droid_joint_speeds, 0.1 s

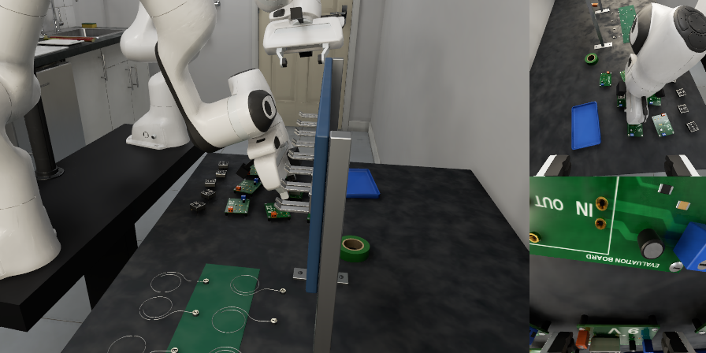R joints 8 30 20 124 -71 20 90, 567 -59 823, 39 0 -92, 0 100 0, 75. L joints 68 -7 -47 129 50 44 73, 564 105 1091, 10 -68 -72, -99 0 -14, 80. Camera 720 -968 1274, -20 88 -42, 97 23 1

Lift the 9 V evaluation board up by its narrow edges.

[0.01, 0.02, -0.02, -0.02, -0.04, -0.01, 0.03, 0.06, 0.00, -0.02, 0.01, 0.01, -0.02, -0.01, 0.01, 0.00]
